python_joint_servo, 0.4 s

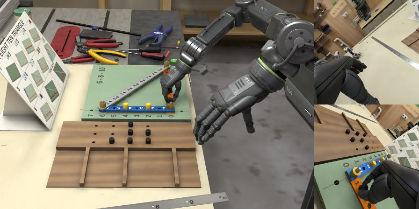R joints 100 91 -122 126 57 -39 32, 420 -334 48, 0 0 -100, 96 28 0, 6, tips 13 26 104, 13 50 106, 5 38 53, -9 35 47, -18 35 43. L joints 162 64 -133 107 101 -76 36, 471 319 393, 0 0 -100, -100 0 0, 81, tips 13 10 103, 18 -89 104, 3 -90 105, -11 -90 102, -24 -88 86. Torso joints 773. Base. Camera 710 879 829, -16 -82 -54, -98 17 3
right.servo_j([1.738, 1.586, -2.127, 2.195, 0.992, -0.673, 0.564])
right.gripper.move(0.006)
right.move_thumb(0.013, 0.026, 0.104)
right.move_index(0.013, 0.050, 0.106)
right.move_middle(0.005, 0.038, 0.053)
right.move_ring(-0.009, 0.035, 0.047)
right.move_little(-0.018, 0.035, 0.043)
left.servo_j([2.827, 1.113, -2.313, 1.866, 1.771, -1.328, 0.631])
left.gripper.move(0.081)
left.move_thumb(0.013, 0.010, 0.103)
left.move_index(0.018, -0.089, 0.104)
left.move_middle(0.003, -0.090, 0.105)
left.move_ring(-0.011, -0.090, 0.102)
left.move_little(-0.024, -0.088, 0.086)
torso.move(0.773)
base.move(0.000, 0.000, 0.000)

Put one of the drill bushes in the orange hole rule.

right.servo_j([1.728, 1.578, -2.134, 2.190, 0.972, -0.660, 0.581])
right.gripper.move(0.000)
right.move_thumb(0.014, 0.039, 0.100)
right.move_index(0.015, 0.037, 0.101)
